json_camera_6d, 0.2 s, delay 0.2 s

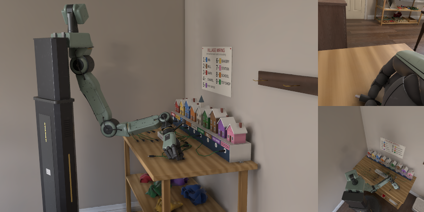R 119 293 1919, 46 89 -2, -35 16 -92, 0, tips 22 42 128, 25 66 130, 8 53 78, -14 50 70. Base. Camera 613, -2 -99 -17
{"arm": {"position": [0.119, 0.293, 1.919], "rotation": [0.816, -0.432, -0.384, -0.349, 0.160, -0.923], "gripper": 0.000, "thumb": [0.022, 0.042, 0.128], "index": [0.025, 0.066, 0.130], "middle": [0.008, 0.053, 0.078], "ring": [-0.014, 0.050, 0.070]}, "base": [0.000, 0.000, 0.000]}

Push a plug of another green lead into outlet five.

{"arm": {"position": [0.105, 0.230, 1.920], "rotation": [0.775, -0.560, -0.294, -0.325, 0.047, -0.944], "gripper": 0.000, "thumb": [0.024, 0.051, 0.124], "index": [0.027, 0.058, 0.125], "middle": [0.008, 0.054, 0.076], "ring": [-0.014, 0.051, 0.068]}, "base": [0.000, 0.000, 0.000]}
